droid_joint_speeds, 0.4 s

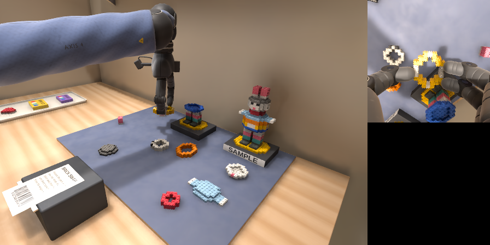R joints 27 -7 9 76 -41 -106 -4, 851 -159 97, -1 0 -100, 77 63 -1, 44, tips 0 -34 159, 15 32 160, -15 32 160. Torso joints 926. Base. Camera 417 -638 356, 67 60 -43, 68 -74 2

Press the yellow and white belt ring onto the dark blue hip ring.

[0.24, 0.15, -0.08, -0.26, 0.53, 0.10, 0.63, 0.81, 0.000, 0.003, -0.002, 0.000, 0.000, 0.000, 0.000, -0.005, -0.002, 0.000, 0.000, 0.000, 0.000]
